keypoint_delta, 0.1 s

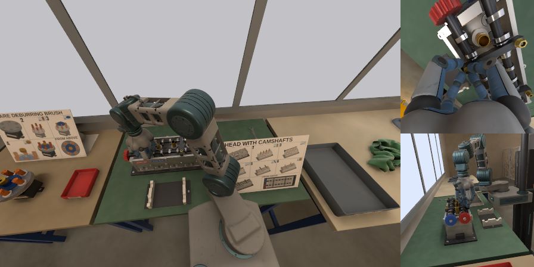R -267 569 370, 0 100 0, 94 0 35, 22, tips 0 -25 159, 13 0 154, 0 16 155, -17 0 156. Base. Head -6 49. Camera 744, 0 75 66, 100 0 0

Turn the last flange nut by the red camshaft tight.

R500500499514500487485500513t500500500i494500497m500499500r503500499 B500500500 E499500
